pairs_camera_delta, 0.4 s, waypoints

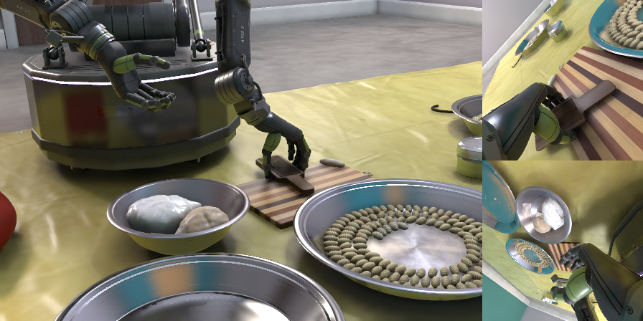R -144 -145 1083, 95 11 -29, 0 94 35, 50, tips 15 14 124, 21 79 126, 4 79 125, -13 80 121, -28 82 110. L 98 21 1267, 4 94 34, -94 15 -30, 59, tips 14 -6 124, 21 -81 125, 4 -80 125, -13 -80 121, -27 -77 109. Camera 490, -3 -94 -35

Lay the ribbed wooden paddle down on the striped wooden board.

R: position x=+0 y=+0 z=+0 rotation rx=+0.0 ry=+0.0 rz=+0.1 grip=+1 thumb thumb_x=+0 thumb_y=+0 thumb_z=+0 index index_x=+0 index_y=+0 index_z=+0 middle middle_x=+0 middle_y=+0 middle_z=+0 ring ring_x=+0 ring_y=+0 ring_z=+0 | L: position x=-1 y=+1 z=+2 rotation rx=+0.0 ry=+0.0 rz=-0.1 grip=+25 thumb thumb_x=+0 thumb_y=+14 thumb_z=-1 index index_x=+0 index_y=-17 index_z=+0 middle middle_x=+0 middle_y=-17 middle_z=+0 ring ring_x=+0 ring_y=-16 ring_z=+0 little little_x=+0 little_y=-18 little_z=-2
